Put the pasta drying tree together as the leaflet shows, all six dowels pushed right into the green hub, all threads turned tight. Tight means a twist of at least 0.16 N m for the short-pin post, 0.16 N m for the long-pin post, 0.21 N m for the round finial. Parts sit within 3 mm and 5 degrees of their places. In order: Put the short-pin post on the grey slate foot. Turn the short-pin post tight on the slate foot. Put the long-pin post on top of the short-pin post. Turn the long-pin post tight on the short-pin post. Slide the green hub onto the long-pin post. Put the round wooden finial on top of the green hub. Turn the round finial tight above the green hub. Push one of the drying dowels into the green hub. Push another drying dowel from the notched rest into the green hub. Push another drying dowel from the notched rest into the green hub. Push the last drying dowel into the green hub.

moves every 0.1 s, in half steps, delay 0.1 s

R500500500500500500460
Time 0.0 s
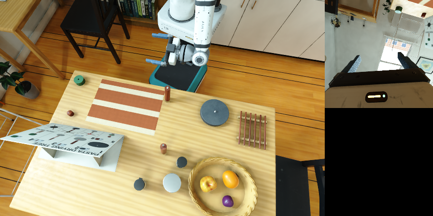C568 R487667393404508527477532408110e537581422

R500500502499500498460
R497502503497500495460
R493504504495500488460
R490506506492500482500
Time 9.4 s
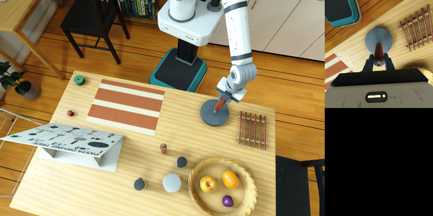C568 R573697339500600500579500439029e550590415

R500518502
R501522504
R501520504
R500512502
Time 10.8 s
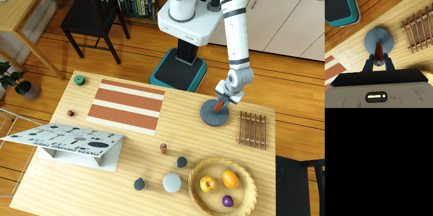C568 R573704340500600500579500439029e551592413

R500508500
R500508500
R500508502
R500498500
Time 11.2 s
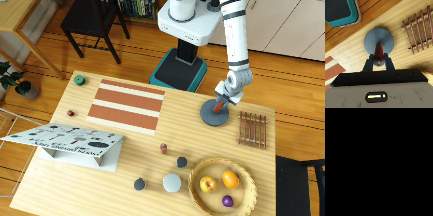C568 R573705340500600500579500439029e551593413

hold
hold
hold
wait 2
R500498500500542500500
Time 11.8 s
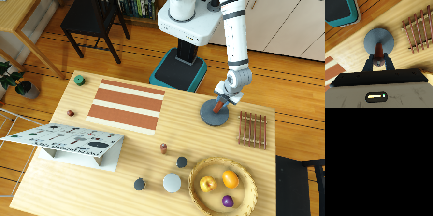C568 R573705340500600500579500439029e551593413

R500498500500586500500
R500498500500610500500
R500498500500612500500
R500498500500612500500
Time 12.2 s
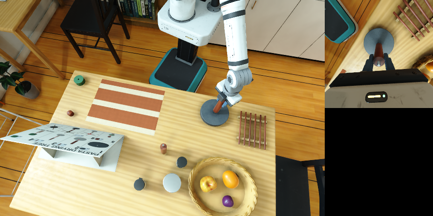C568 R573705340500600500535500406029e551593413

R500498500500612500500
R500498500500612500500
R500498500500612500500
R500498500500612500500
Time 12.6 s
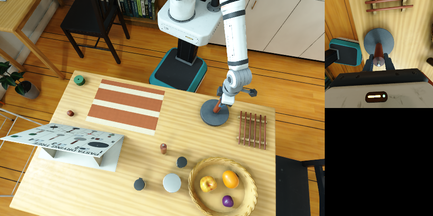C568 R573705340500600500459500409029e551593413

R500498500500612500500
R500498500500612500500
R500498500500612500500
R500498500500612502500
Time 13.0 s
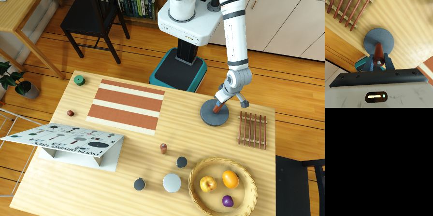C568 R573705340500600500407500463029e551593413

R500498500500612502500
R500498500500612500500
R500498500500612500500
R500498500500612500500
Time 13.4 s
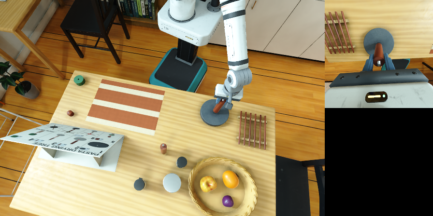C568 R573705340500600500408500538029e551593413

R500498500500612500500
R500498500500612500500
R500498500500612500500
R500498500500612500500
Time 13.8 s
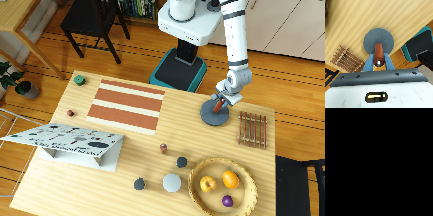C568 R573706340500600500461500592029e551593413

R500498500500612500500
R500498500500612500500
R500498500500612500500
R500498500500612500500
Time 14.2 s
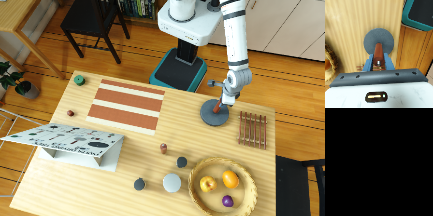C568 R573706340500600500536500593029e551593413

R500498500500604500500
R500498500500568500500
R500498500500528500500
R500498500500506500500
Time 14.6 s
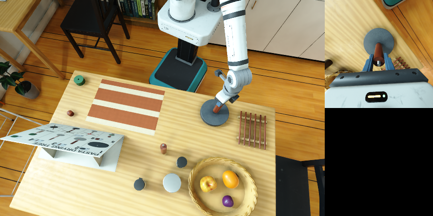C568 R573706340500600500582500558029e551593413

hold
hold
R500500500500500500510
hold
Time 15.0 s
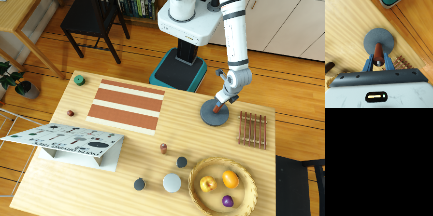C568 R573706340500600500582500557029e551593413

hold
hold
R500500500500476500500
R500500502500432500500
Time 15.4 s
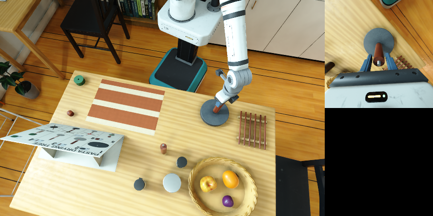C568 R573706340500600500579500561039e551593413

R500498502500398500500
R500498502500386500500
R500498500500384500500
R500500500500382500500
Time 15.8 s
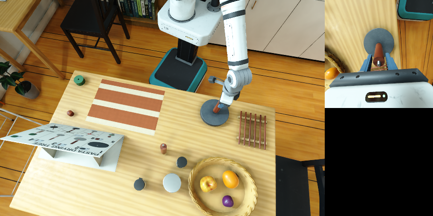C568 R573705340500600500518500598039e551593413

R500500500500382500500
R500500500500384500500
R500500500500384500500
R500500500500384500500
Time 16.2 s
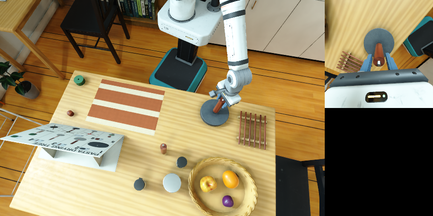C568 R573706340500600499441501581039e551593413

R500500502500384500500
R500500502500384500500
R500498500500382500500
R500498500500382500500
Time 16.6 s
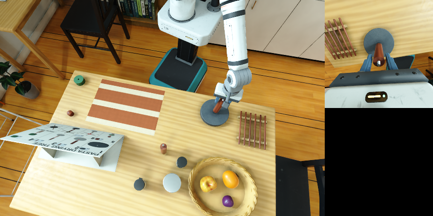C568 R573706340500600499401500514039e551593413

R500500500500384500500
R500500500500384500500
R500500500500384500500
R500500500500384502500
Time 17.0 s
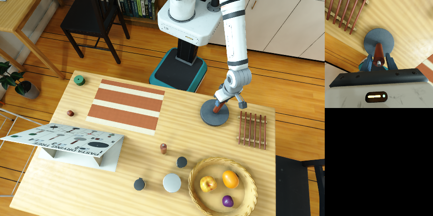C568 R573706340501600500422500438039e551593413

R500500500500384502500
R500500500500382500500
R500498500500382500500
R500498500500384500500
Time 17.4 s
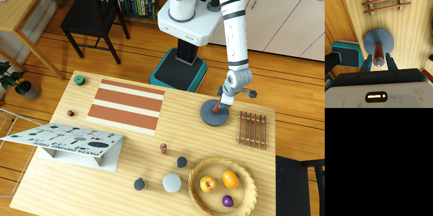C568 R573706340500600500491500400039e551593413

R500498500500384500500
R500500500500384500500
R500500500500382500500
R500500500500382500500
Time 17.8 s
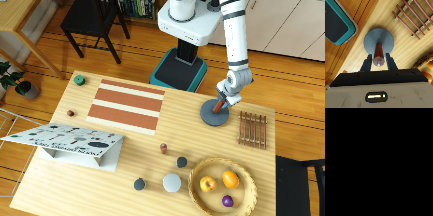C568 R573706340500600500565500424039e551593413

R500500500500384500500
R500500500500384500500
R500500502500408500500
R500500502500450500500
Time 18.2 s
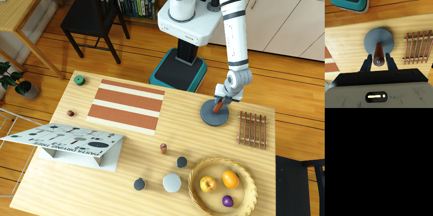C568 R573706340500600500599500490039e551593413

hold
hold
R500498500500500500460
hold
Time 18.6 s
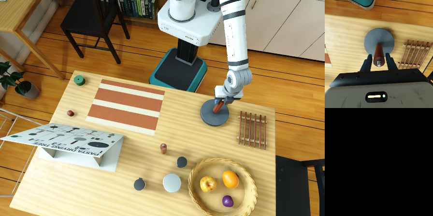C568 R573706340500600500600500497039e551593413

hold
hold
R500500500
hold
R500500500500524500500
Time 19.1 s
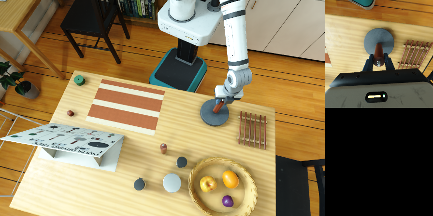C568 R573705340500600500600500497029e551593413

R500500500500568500500
R500500500500602500500
R500500500500616500500
R500500500500616500500
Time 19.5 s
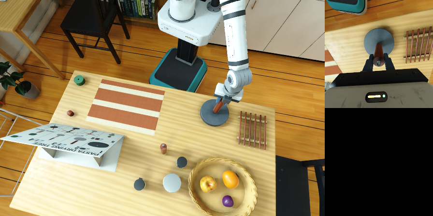C568 R573705340500600500587500450029e551593413

R500500500500616500500
R500500500500616500500
R500500500500618500500
R500500500500618500500
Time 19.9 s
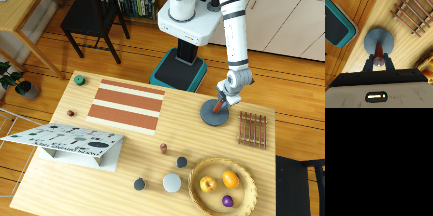C568 R573706340500600500524500403029e551593413

R500500500500616500500
R500500500500616500500
R500500500500616500500
R500500500500618500500
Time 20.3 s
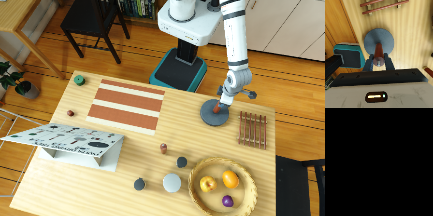C568 R573706340500600500447500415029e551593413

R500500500500618500500
R500500500500618500500
R500500500500616500500
R500500500500616500500
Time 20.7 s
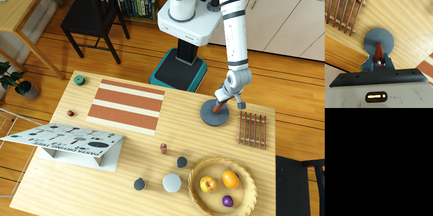C568 R573706340500600499402500480029e551593413

R500500500500616500500
R500500500500616500500
R500500500500618500500
R500500500500618500500
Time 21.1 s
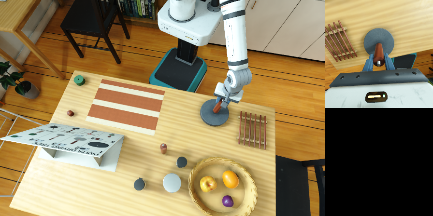C568 R573706340500600499417501556029e551593413

R500500500500616500500
R500500500500616500500
R500500500500616500500
R500500500500618500500
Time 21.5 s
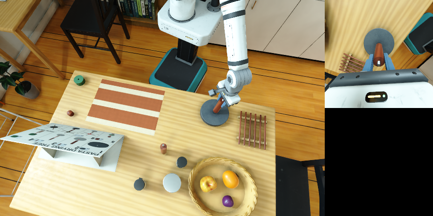C568 R573706340500600499484501599029e551593413

R500500500500618500500
R500500500500618500500
R500500500500616500500
R500500500500592500500
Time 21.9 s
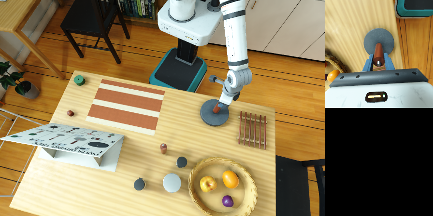C568 R573706340500600499560501580029e551593413

R500500500500550500500
hold
hold
hold
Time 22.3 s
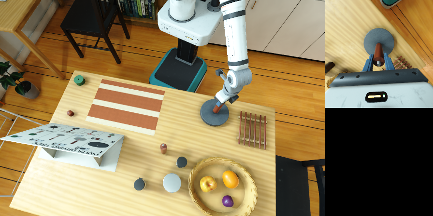C568 R573706340500600500582501557029e551593413

R500500500500500500510
hold
hold
hold
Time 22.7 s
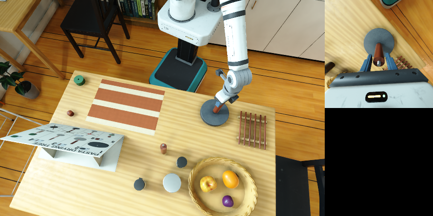C568 R573706340500600500582501557039e551593413

R500500500500476500500
R500500500500432500500
R500500500500398500500
R500500502500386500500
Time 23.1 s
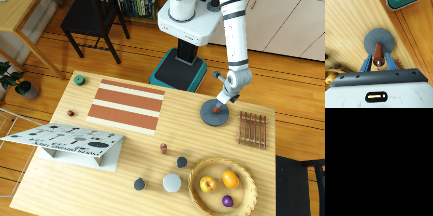C568 R573706340500600499555501584039e551593413

R500498502500384500500
R500498500500382500500
R500500500500382500500
R500500500502384500500
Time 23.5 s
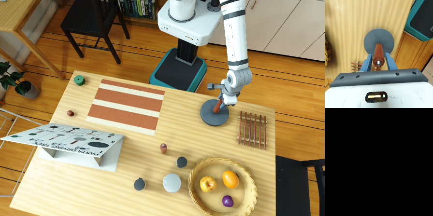C568 R573706340500600499477501597039e551593413

R500500500502384500500
R500500500500384500500
R500500500500382500500
R500498500500382500500
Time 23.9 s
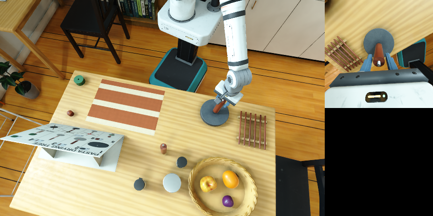C568 R573706340500600499414500551039e551593413

R500498500500384500500
R500500500500384500500
R500500502500384500500
R500500500500382500500
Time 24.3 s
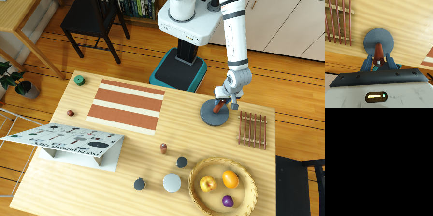C568 R573706340500600499404500474039e551593413

R500500500500382500500
R500500500500384500500
R500500502500384500500
R500500500500384500500
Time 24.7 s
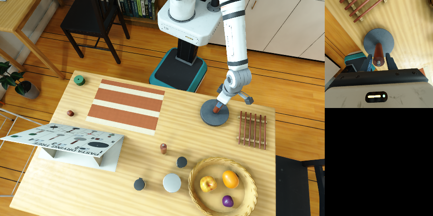C568 R573706340500600499452500412039e551593413

R500498500500382500500
R500500500500382500500
R500500500500384500500
R500500500500384500500
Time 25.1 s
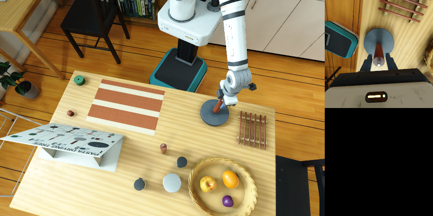C568 R573706340500600500531500405039e551593412

R500498500500384500500
R500498500498382500500
R500500500498382500500
R500500500500384500500
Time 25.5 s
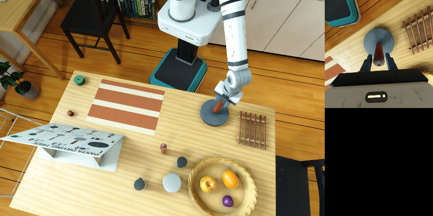C568 R573706340500600499590500457039e551593413

R500500500500408500500
R500500500500450500500
hold
hold
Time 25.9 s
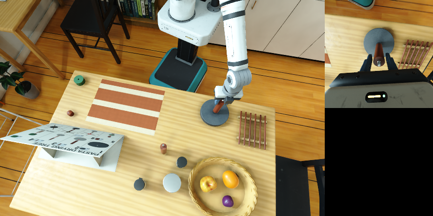C568 R573706340500600500600500497039e551593412

R500498500500500500460
hold
hold
hold
R500500500
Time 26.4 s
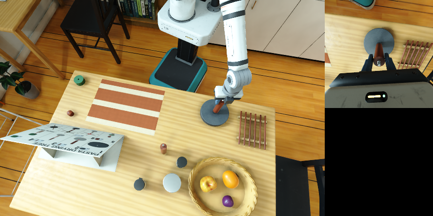C568 R573706340500600500600500498029e551593413

hold
R500500500500526500500
R500500502500568500500
R500500502500602500500
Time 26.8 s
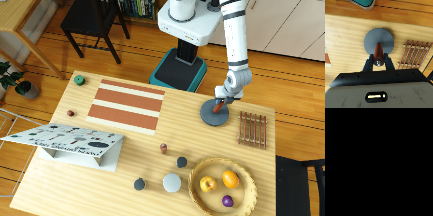C568 R573706340500600500599500486029e551593413

R500500500500614500500
R500500500500616500500
R500500500500616500500
R500500500500618500500
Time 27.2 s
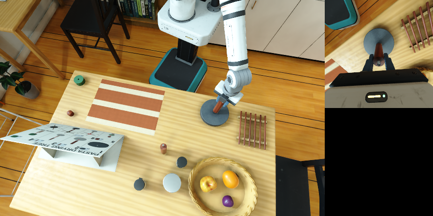C568 R573706340500600500561500421029e551593413

R500500500500618500500
R500500500500616500500
R500500500500616500500
R500500500500616500500
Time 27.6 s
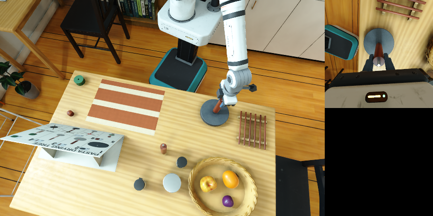C568 R573706340500600500485500401029e551593413

R500500500500618500500
R500500500500618500500
R500500500500616500500
R500500500500616500500
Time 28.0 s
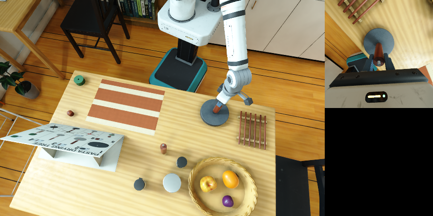C568 R573706340500600499418500443029e551593413

R500500500500616500500
R500500500500618500500
R500500500500618500500
R500500500500618500500
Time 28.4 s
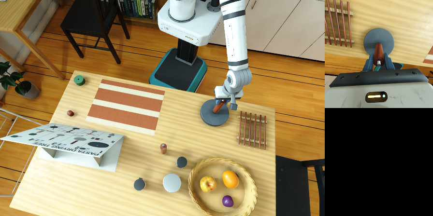C568 R573706340500600499402500519029e551593413

R500500500500616500500
R500500500500616500500
R500500500500616500500
R500500500500618500500
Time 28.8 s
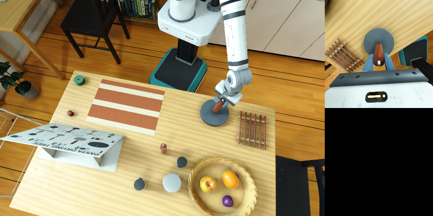C568 R573706340500600499446500584029e551593413

R500500500500618500500
R500500500500616500500
R500500500500616500500
R500500500500616500500
